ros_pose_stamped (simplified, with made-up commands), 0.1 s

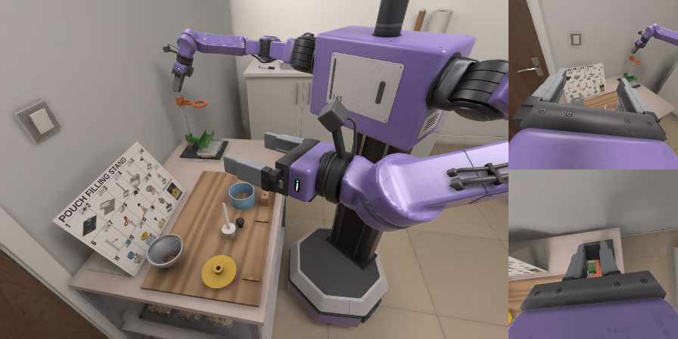R 359 -757 343, 33 -36 -87, -73 -68 0, 26. L 545 80 488, 27 -96 -7, -96 -26 -14, 94. Base. Camera 733 351 710, -45 -65 -62, -79 61 -6
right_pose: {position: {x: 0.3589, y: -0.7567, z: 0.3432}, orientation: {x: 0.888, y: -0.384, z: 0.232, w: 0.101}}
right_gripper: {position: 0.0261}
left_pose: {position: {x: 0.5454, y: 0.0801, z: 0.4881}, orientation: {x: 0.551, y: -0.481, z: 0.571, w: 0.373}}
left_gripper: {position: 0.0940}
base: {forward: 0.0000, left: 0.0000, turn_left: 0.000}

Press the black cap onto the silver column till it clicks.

right_pose: {position: {x: 0.3590, y: -0.7567, z: 0.3411}, orientation: {x: 0.888, y: -0.384, z: 0.232, w: 0.100}}
right_gripper: {position: 0.0000}
left_pose: {position: {x: 0.5454, y: 0.0802, z: 0.4881}, orientation: {x: 0.551, y: -0.481, z: 0.571, w: 0.373}}
